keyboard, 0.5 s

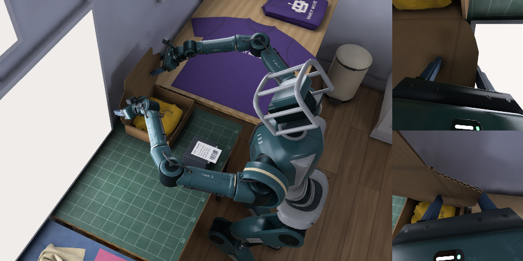R -110 1386 1428, -76 64 8, 9 -1 100, 75. L -225 1384 1173, -58 63 53, -68 -1 -73, 74. Base. Camera 1579, 5 79 61, 100 -6 0

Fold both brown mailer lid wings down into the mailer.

R> d10 r1 s5 k1 e10 l3 x16 L> d11 s4 k2 q10 l3 x15
